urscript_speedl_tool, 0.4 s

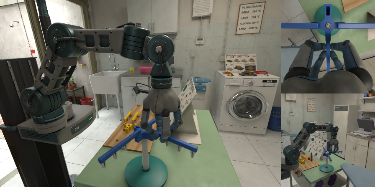R 54 264 387, 0 100 0, 100 0 9, 17, tips 0 -18 156, 18 0 156, 0 18 156, -18 0 157. Base. Camera 471, -2 30 95, 100 5 0

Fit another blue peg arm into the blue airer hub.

speedl(in_tool([0.000, 0.001, 0.004, 0.00, 0.00, 0.00]), a=5)
rq_move(226)
set_thumb([0.000, -0.031, 0.013])
set_index([0.050, 0.003, 0.025])
set_middle([0.000, 0.050, 0.025])
set_ring([-0.051, 0.003, 0.025])
set_base([0.000, 0.000, 0.000])
